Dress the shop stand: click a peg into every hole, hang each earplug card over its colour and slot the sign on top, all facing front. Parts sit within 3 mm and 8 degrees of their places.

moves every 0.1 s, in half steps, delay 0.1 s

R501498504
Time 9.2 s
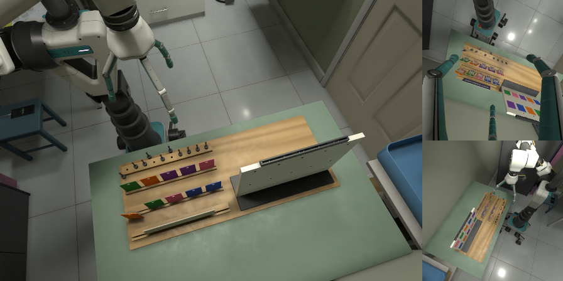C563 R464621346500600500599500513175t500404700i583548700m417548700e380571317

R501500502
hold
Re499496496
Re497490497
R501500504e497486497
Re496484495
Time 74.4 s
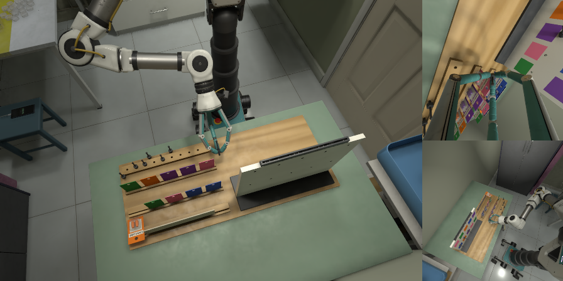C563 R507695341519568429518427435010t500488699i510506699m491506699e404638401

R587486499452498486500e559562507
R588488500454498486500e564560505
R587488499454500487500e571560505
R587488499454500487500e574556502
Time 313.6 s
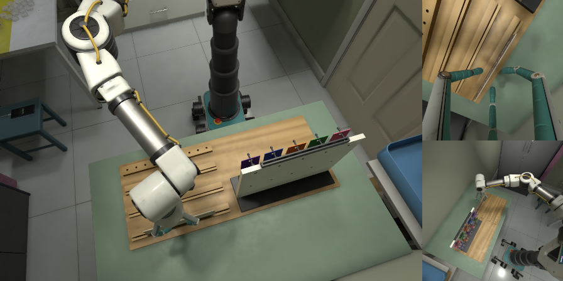C563 R471695283500600500528500404054t500467699i529517699m471517699e435597365

R503506503t500505500i495497500m504498500
R503516501t500511500i490494500m509495500
R503534501t500512500i490494500m510494500
R503544501t500502500i498499500m502499500
R503542503t500504499i494497499m505497499
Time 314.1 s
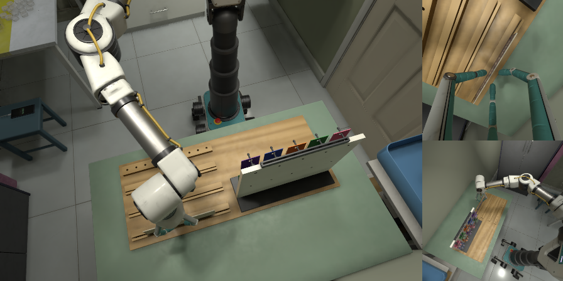C563 R472700283500600500528500404032t500478699i519511699m480512699e437600365

R501532504499500503500t500502500i498499500m503498500
R501518504t500504499i495497499m504497499
Rt500500501i501500501m500500501
Rt500502500i497498500m502499500
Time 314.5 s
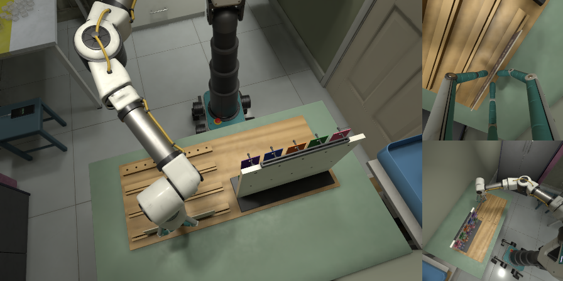C563 R472704283499600500528500404025t500481699i516509699m483510699e439603365

Rt500503499i496497499m504498499
Rt500499500i501501500m500500501
Rt500498501m498501501
hold
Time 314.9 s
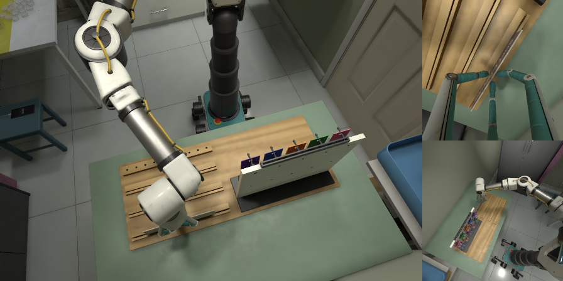C563 R472704283499600500528500404025t500480699i516509699m483509700e439603365

hold
hold
R501494504
hold
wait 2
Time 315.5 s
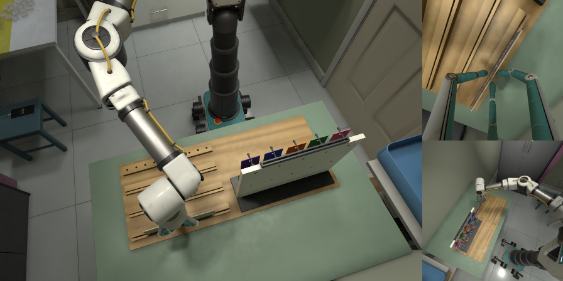C563 R472704283499600500528500404027t500480700i517510699m483510700e438602365

hold
Rt500506500i496497500m505497500
hold
Rt500506500i496497500m505497500
Rt500506500i496498500m505497500
Rt500506500i496498500m505497500
